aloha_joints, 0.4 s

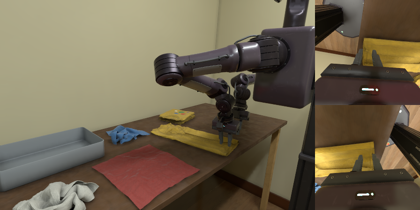R joints 53 50 -83 130 -73 -26 61, 269 -82 867, -4 26 -96, -99 -16 0, 29. L joints 78 45 -116 138 -54 -32 89, 234 77 866, 4 -26 -97, 99 15 0, 28. Torso joints 770. Base. Camera -195 935 1271, 70 -67 -25, -69 -73 2
[1.361, 0.786, -2.026, 2.408, -0.945, -0.562, 1.558, 0.25, 0.922, 0.865, -1.443, 2.270, -1.268, -0.447, 1.070, 0.26, 0.770, 0.000, 0.000, 0.000]

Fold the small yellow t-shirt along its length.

[1.355, 0.785, -2.027, 2.406, -0.945, -0.573, 1.575, 0.25, 0.914, 0.866, -1.451, 2.284, -1.275, -0.460, 1.078, 0.26, 0.770, 0.000, 0.000, 0.000]
